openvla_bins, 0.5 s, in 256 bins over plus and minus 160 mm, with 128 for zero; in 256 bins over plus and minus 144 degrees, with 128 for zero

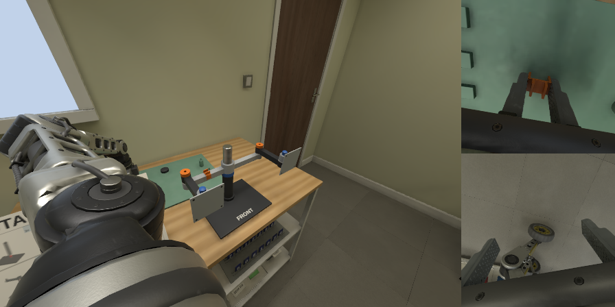R 336 672 -149, 0 87 50, -42 45 -79, 110. L -433 161 682, 0 87 50, -47 -44 76, 28. Base. Head 55 30. Camera 1296, 0 -87 -50

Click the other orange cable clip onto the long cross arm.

128 128 128 128 128 128 255 195 78 106 128 127 128 0 128 128 128 128 128
